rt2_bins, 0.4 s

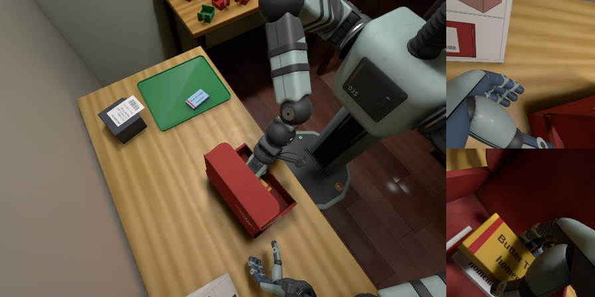R 498 24 87, -1 0 -100, 97 26 -1, 54, tips 13 7 105, 18 73 106, 4 74 105, -10 74 102. L 579 205 115, -29 -83 -47, -75 -10 65, 70, tips 12 2 104, 18 -80 105, 3 -80 105, -11 -81 102. Base. Camera 644 144 759, -17 -35 -92, -87 49 -3

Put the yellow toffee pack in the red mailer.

0 129 128 93 128 128 128 132 128 128 128 128 128 128 127 127 127 128 128 128 128 128 128 128 128 128 36 128 128 128 128 128 128 128 128 128 128 128 128 128 128 128
